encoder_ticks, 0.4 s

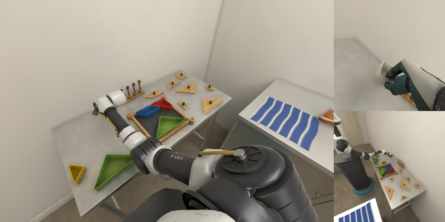R joints 43 -7 59 3 -50 -11, 709 -135 954, 25 5 -97, 95 20 26, 0, tips 15 39 124, 24 53 126, 6 54 125, -10 43 55, -22 42 51. Torso joints 427. Base. Head -40 46. Camera 57 -54 1530, 53 -45 -72, -64 -77 0
2532,1968,2718,2083,1479,1926,0,15,39,124,24,53,126,6,54,125,-10,43,55,-22,42,51,427,0,0,2048,1593,2571

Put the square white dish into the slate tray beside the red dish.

2432,2095,2945,2291,1333,1815,0,17,56,118,22,44,122,6,46,121,-10,43,55,-22,42,51,427,0,0,2048,1593,2571
